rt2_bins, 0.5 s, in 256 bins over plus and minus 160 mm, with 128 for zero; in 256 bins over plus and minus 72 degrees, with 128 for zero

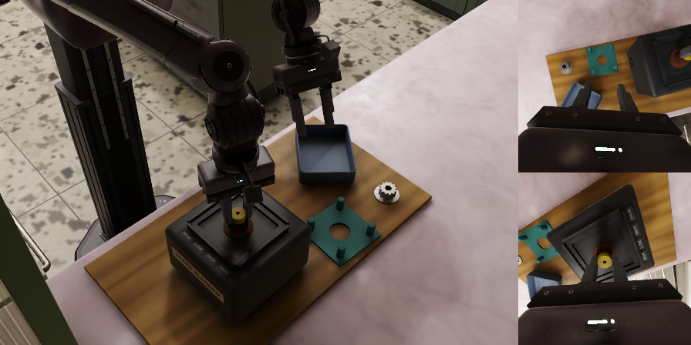R 564 -95 171, 0 0 -100, -35 -94 0, 25. L 529 126 207, 46 -15 -88, -30 -95 0, 47. Base. Camera 1005 -466 904, -49 46 -74, 68 73 1

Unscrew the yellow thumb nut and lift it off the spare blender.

0 127 128 124 128 128 128 172 127 128 128 128 128 128 147 128 128 128
